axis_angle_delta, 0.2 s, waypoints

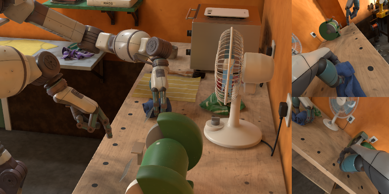R 568 -262 952, 0 -9 -100, 100 9 0, 0, tips 45 96 117, 40 136 149, 7 50 80. L 742 114 881, 3 -10 -99, -30 95 -11, 23, tips 22 -38 153, 29 -80 154, 6 -82 155. Base. Camera 971 -1350 1614, -17 89 -42, 98 19 1

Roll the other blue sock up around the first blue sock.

right position: 0.0 0.0 0.0; thumb: 0.0 0.0 0.0; index: 0.0 0.0 0.0; middle: 0.0 0.0 0.0
left position: 0.0 0.0 0.1; rotation: -0.64 -0.77 0.00 0.3; gripper: 2.2; thumb: 0.0 0.0 0.0; index: 0.0 0.1 0.0; middle: 0.0 0.1 0.0
base: 0.0 0.0 0.0
